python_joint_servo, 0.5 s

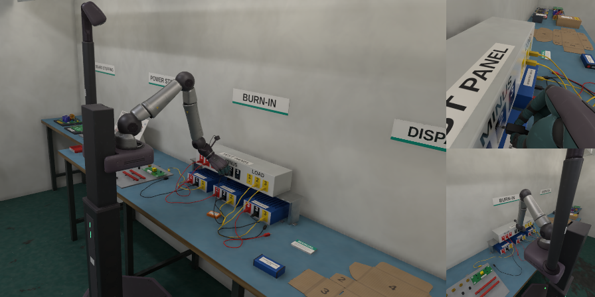R joints 13 54 3 110 62 -39 24, 552 -186 173, 52 -3 -85, -4 -100 0, 1, tips 13 35 125, 16 57 126, 6 45 64, -10 42 56, -22 41 51. Torso joints 855. Base. Camera -726 -1517 887, 65 70 -29, 74 -67 5
arm.servo_j([0.221, 0.939, 0.049, 1.917, 1.086, -0.688, 0.419])
arm.gripper.move(0.001)
arm.move_thumb(0.013, 0.035, 0.125)
arm.move_index(0.016, 0.057, 0.126)
arm.move_middle(0.006, 0.045, 0.064)
arm.move_ring(-0.010, 0.042, 0.056)
arm.move_little(-0.022, 0.041, 0.051)
torso.move(0.855)
base.move(0.000, 0.000, 0.000)

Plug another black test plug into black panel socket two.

arm.servo_j([0.207, 0.944, 0.051, 1.892, 1.147, -0.687, 0.385])
arm.gripper.move(0.000)
arm.move_thumb(0.020, 0.070, 0.108)
arm.move_index(0.023, 0.023, 0.107)
arm.move_ring(-0.010, 0.043, 0.056)
arm.move_little(-0.021, 0.041, 0.051)
